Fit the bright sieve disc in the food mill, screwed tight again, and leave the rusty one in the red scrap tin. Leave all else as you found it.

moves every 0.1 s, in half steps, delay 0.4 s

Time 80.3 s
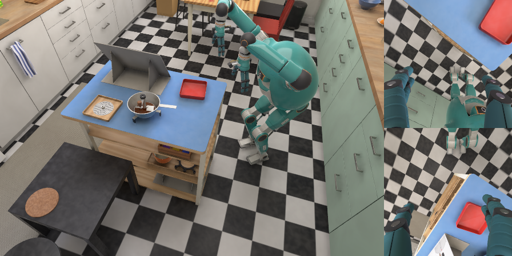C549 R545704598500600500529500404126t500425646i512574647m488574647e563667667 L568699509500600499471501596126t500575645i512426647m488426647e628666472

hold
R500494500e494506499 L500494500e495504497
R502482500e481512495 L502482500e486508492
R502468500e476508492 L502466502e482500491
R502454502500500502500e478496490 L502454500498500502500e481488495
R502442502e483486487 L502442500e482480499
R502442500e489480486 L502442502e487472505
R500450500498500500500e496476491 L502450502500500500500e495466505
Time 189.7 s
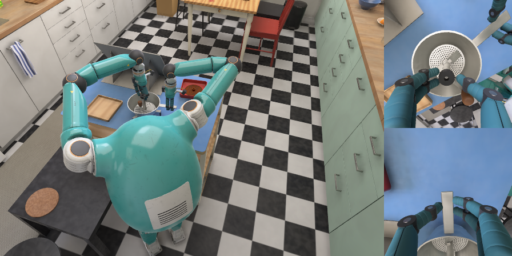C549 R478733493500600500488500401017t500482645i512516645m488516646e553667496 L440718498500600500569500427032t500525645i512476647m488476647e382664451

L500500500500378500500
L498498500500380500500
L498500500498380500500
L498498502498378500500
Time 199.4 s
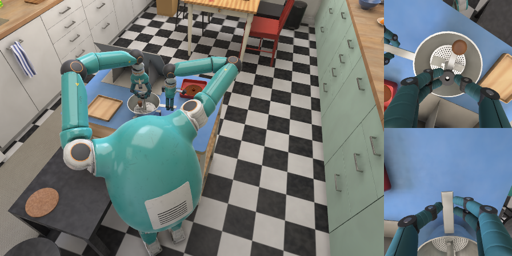C549 R478733493500600500488500401017t500482645i512517645m488517646e553667496 L439718498500600500400500493020t500520645i512484647m488482646e390643445

L500500502502612500500t500469483i500525488m500525489
L500500502500614500500
L502500502500614500500
L502500502502612500500
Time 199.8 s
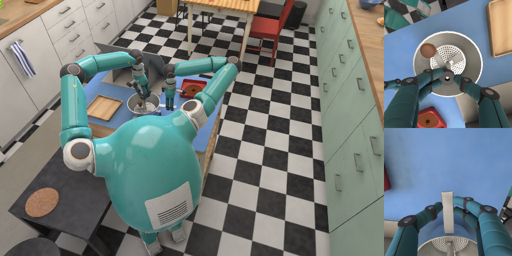C549 R478733493500600500488500401017t500482645i512517645m488517646e553667496 L439718499500600500429500570019t500519645i512484647m488482646e386649447

L502498502502612500500
L502500502502614500500e499512504
L504500501502614500500
L504500501502614500500
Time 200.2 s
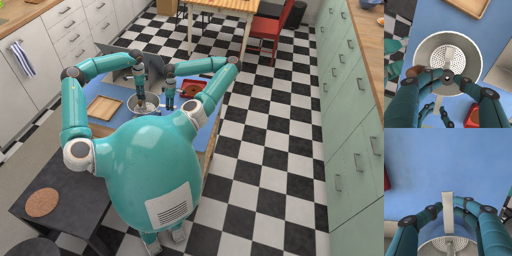C549 R478733493500600500488500401017t500482645i512517645m488517646e553667496 L439718499500600500504500600019t500519644i512484646m488482646e384654448

L504500499500614498500
L504500499500614500500
L504500497502612500500
L504500497502612498500
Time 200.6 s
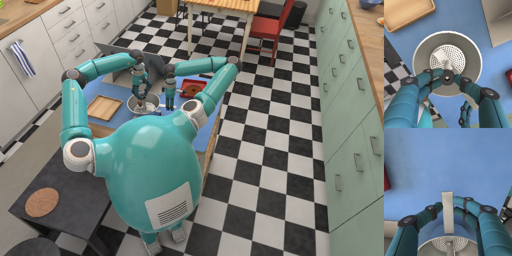C549 R478733493500600500488500401017t500482645i512517645m488517646e553667496 L440718499500600500577500564019t500519644i512484646m488482646e384657449

L502500498500614498500
L502500498500614498500
L502500498500614500500
L502500498502614500500
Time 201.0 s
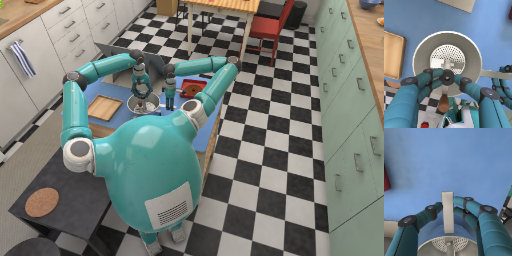C549 R478733493500600500488500401017t500482645i512517645m488517646e553667496 L440718499499600500599501485019t500519644i512484646m488482646e383661450

L501500496500614498500
L500500498500610498500
L500500498500590500500
L502500498500566500500
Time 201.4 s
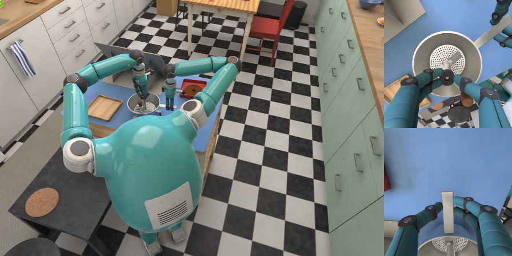C549 R478733493500600500488500401017t500482645i512517645m488517646e553667496 L440718499499600500555501416019t500519644i512484646m488482646e382664451

L502500498500538500500
hold
hold
Rt500509496i500492497m500494498 Lt500476489i500521491m500518493
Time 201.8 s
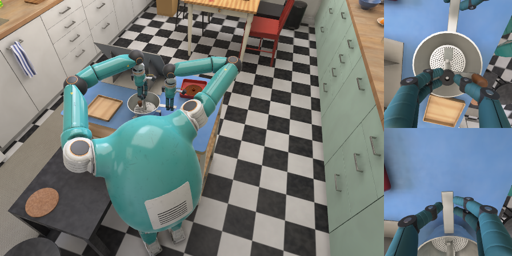C549 R478733493500600500488500401017t500483645i512517645m488517646e553667496 L440718498500600501487501401019t500519644i512483647m488482646e381667451

Rt500503499i500497499m500498499 Lt500492497i500507498m500506498
Rt500499500i500501500m500501500 Lt500501500i500499500m500499500
Rt500498500i500502500m500502500 Lt500502500i500498500m500498500
Rt500497500i500503500m500503500 Lt500503500i500498500m500497500
Rt500496500i500504500m500504500 Lt500504500i500497500m500497500
Rt500491500i500509501m500508500 Lt500506500i500494499m500495500
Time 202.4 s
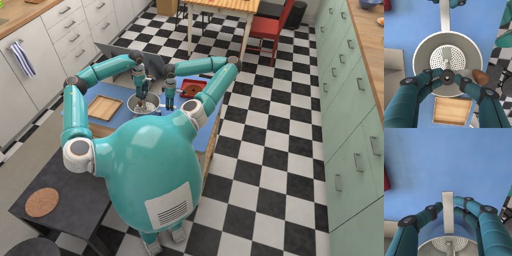C549 R478733493500600500488500401018t500482645i512517645m488517646e553667496 L440718498500600501477501403020t500519645i512482647m488482646e381667451

Ri500507501m500507500 Lt500504500m500495500
Lt500502501m500496500
Rm500503500 Li500499500m500498500
R500498500 L498498500
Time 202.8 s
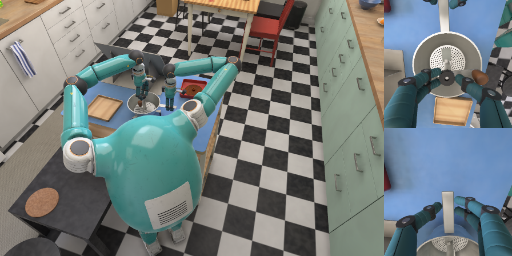C549 R478733493500600500488500401024t500479645i512521645m488520646e553667496 L440718498500600500476500403027t500523645i512479647m488478646e381667451

R500490500 L500488500m500501500
R500476500 L500474500
R500456500 L500454500
R500440500 L497440496498496500500e507460493
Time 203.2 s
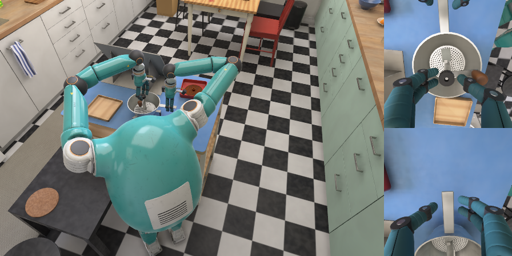C549 R478733493500600500488500401039t500471645i512527646m488527646e553667496 L440718498500600500476500403036t500527645i512474646m488474646e381667451

R500428500 L491438483498486500500
R502426500 L483448465500472500500t500504500i500496500m500496500
R507426503 L474462440500456500500t500513500i500488500m500487500
R516430507t500495500i500505500m500504500 L465474423500442500500i500488500m500488500
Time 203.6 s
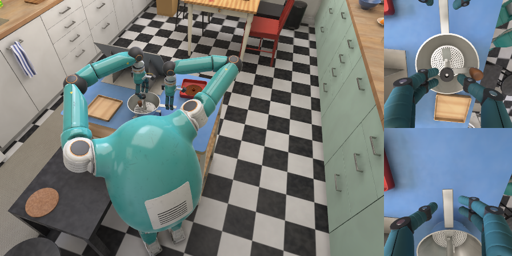C549 R478728493500600500488500401039t500471645i512527646m488528646e553665495 L440713498500600500476500403035t500526646i512474646m488474646e382665451

R529434515t500490500i500511500m500510500 L462482418498436500500
R538442519 L465484421498438500500
R534456518t500494500 L474488438498452500500
R523472514 L482494461498468498500
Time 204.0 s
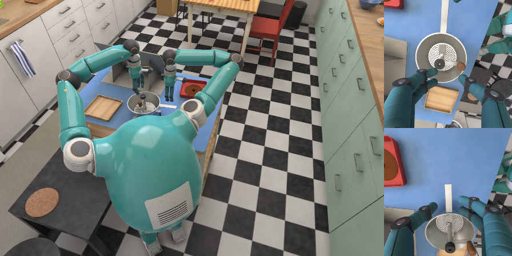C549 R479712493499600500488500401039t500471645i512527646m488528646e554661493 L437702491500600500495500400043t500531646i512471646m488470646e377657447

R512488508 L490498481498484498500
hold
hold
hold
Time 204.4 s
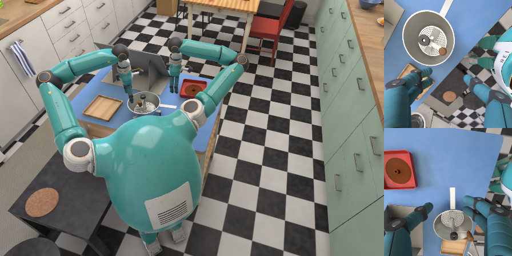C549 R486700497499600500488500401058t500462645i512537646m488537646e559658488 L429698475500600501537501407060t500539646i512462646m488462646e364652439

hold
hold
L500502500
hold
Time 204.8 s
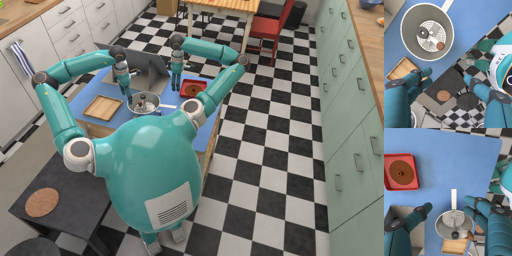C549 R487698498499600500488500401059t500461645i512538646m488538646e559658487 L428698472500600500544500410060t500539646i512462646m488462646e362652437

hold
hold
hold
hold
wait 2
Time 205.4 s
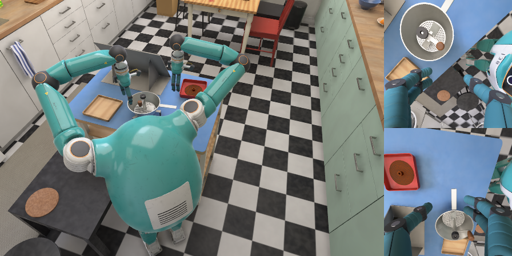C549 R487698498500600500488500401059t500461645i512538646m488538646e559658487 L428698472500600500544500410060t500539646i512462646m488462646e362652437

hold
hold
hold
hold
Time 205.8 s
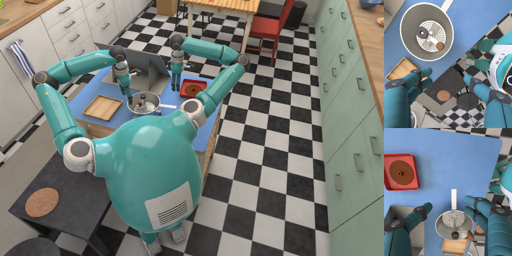C549 R487698498500600500488500401059t500461645i512538646m488538646e559658487 L428698472500600500544500410060t500539646i512462646m488462646e362652437

hold
hold
hold
hold
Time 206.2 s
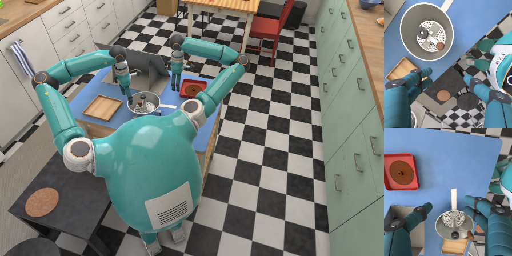C549 R487698498500600500488500401059t500461645i512538646m488538646e559658487 L428698472500600500544500410060t500539646i512462646m488462646e362652437

done
